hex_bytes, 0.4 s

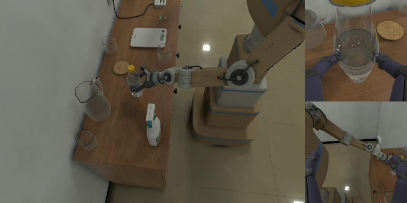R 214 352 878, -7 27 -96, -99 12 11, 126, tips 0 -74 146, 0 74 147. L -146 811 584, -77 57 29, 36 0 93, 53, tips 0 36 145, 0 -33 146. Camera 913, -6 86 50, 100 7 0

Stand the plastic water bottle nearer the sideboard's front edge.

8008008008008008000008008008008008008008597F87B9800800800B458007F17F88008167EF
